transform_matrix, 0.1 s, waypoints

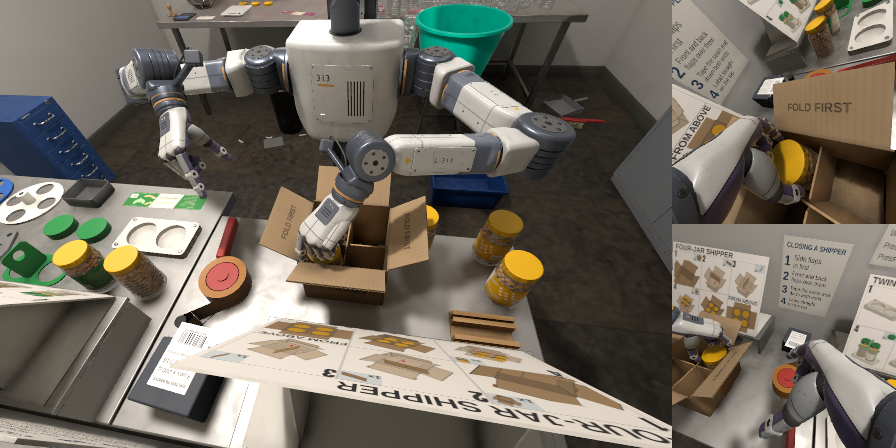R 462 -214 249, 5 50 -86, 100 -2 4, 72, tips 15 -13 123, 16 106 124, 6 44 74, -10 40 67, -21 39 60. L 544 15 134, 0 0 -100, -71 70 0, 49, tips 15 -3 124, 15 -89 125, 6 -44 66, -10 -42 59, -22 -40 52. Base. Camera 883 122 635, -63 -14 -76, -16 99 -5
right matrix: -0.001 0.999 0.050 0.462 0.864 -0.024 0.502 -0.214 0.503 0.044 -0.863 0.249; gripper: 0.072; thumb: 0.015 -0.013 0.123; index: 0.016 0.106 0.124; middle: 0.006 0.044 0.074; ring: -0.010 0.040 0.067; little: -0.021 0.039 0.060
left matrix: -0.701 -0.713 -0.002 0.544 -0.713 0.701 0.003 0.015 -0.001 0.004 -1.000 0.134; gripper: 0.049; thumb: 0.015 -0.003 0.124; index: 0.015 -0.089 0.125; middle: 0.006 -0.044 0.066; ring: -0.010 -0.042 0.059; little: -0.022 -0.040 0.052
base: 0.000 0.000 0.000

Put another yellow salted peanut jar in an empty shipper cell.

right matrix: 0.003 0.999 0.050 0.463 0.863 -0.027 0.504 -0.213 0.505 0.042 -0.862 0.249; thumb: 0.015 -0.012 0.123; ring: -0.010 0.040 0.066
left matrix: -0.705 -0.710 -0.004 0.544 -0.710 0.705 0.005 0.015 0.000 0.006 -1.000 0.135; gripper: 0.048; index: 0.015 -0.090 0.125; middle: 0.006 -0.043 0.071; ring: -0.010 -0.043 0.061; little: -0.021 -0.039 0.056
base: 0.000 -0.001 0.000
